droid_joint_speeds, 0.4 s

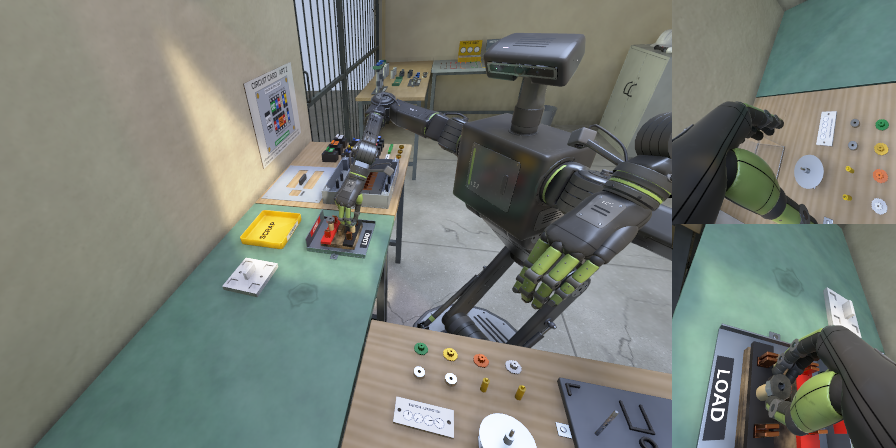R joints 118 72 -126 129 69 -45 36, 417 -232 927, 1 -1 -100, 87 49 0, 21, tips 16 31 124, 24 67 125, 6 66 125, -10 41 57, -22 41 51. L joints 106 85 -55 120 96 -103 35, 338 372 1171, 0 0 -100, -100 0 0, 96, tips 15 12 123, 21 -106 124, 4 -106 125, -13 -107 122, -28 -104 102. Torso joints 386. Base. Camera 737 583 1537, -25 -78 -58, -93 36 -8

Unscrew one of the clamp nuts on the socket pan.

[-0.30, -0.01, 0.36, -0.48, 1.48, -0.03, -2.39, 0.94, 0.000, 0.000, 0.000, 0.000, 0.000, 0.000, 0.000, 0.000, 0.000, 0.001, 0.004, -0.002, 0.000, 0.000, 0.000, 0.02, -0.03, 0.01, -0.03, 0.00, -0.04, 0.00, 0.00, 0.000, 0.000, 0.000, 0.000, 0.000, 0.000, 0.000, 0.000, 0.000, 0.000, 0.000, 0.000, 0.000, 0.000, 0.000, -0.010, 0.000, 0.000, 0.000]
